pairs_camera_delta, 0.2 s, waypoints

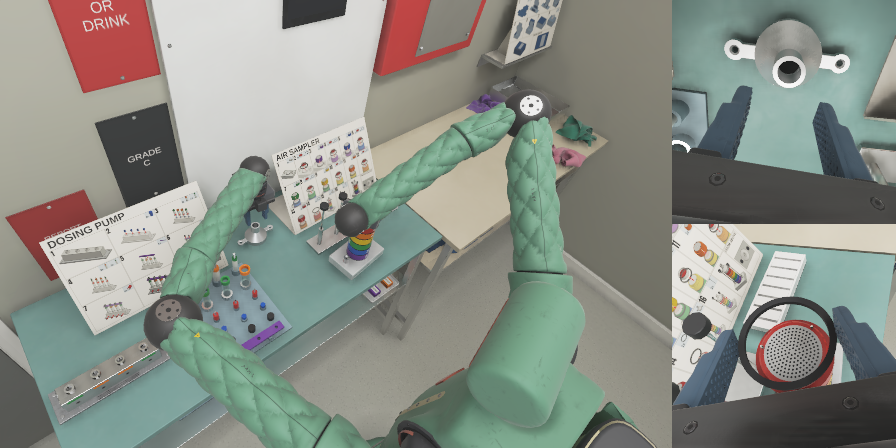R 98 -45 1256, 28 -16 95, 90 39 -20, 75. L -262 -19 1358, -12 65 75, 81 -37 45, 50. Base. Camera 1152, 12 -65 -75

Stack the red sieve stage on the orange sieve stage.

R: position x=+0 y=+3 z=+2 grip=-3 | L: position x=-2 y=+2 z=+5 | base forward=+0 left=+0 turn_left=+0.0
